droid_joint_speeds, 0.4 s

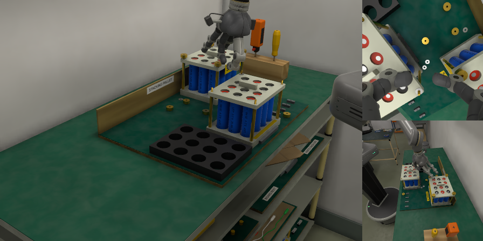R joints -47 52 -58 102 42 70 -44, 622 91 181, 5 13 -99, 98 -21 2, 32, tips 0 -29 158, 30 125 157, 0 26 160, -30 125 157. Torso joints 837. Base. Camera -393 843 623, 77 -45 -45, -50 -87 2

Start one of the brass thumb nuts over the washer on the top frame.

[0.39, -0.07, 0.50, -0.36, -0.49, 0.19, -1.31, 0.79, 0.000, 0.000, 0.000, 0.000, 0.000, 0.000, 0.000, 0.000, 0.000, 0.000, 0.000, 0.000, -0.001, 0.000, 0.000, 0.000]
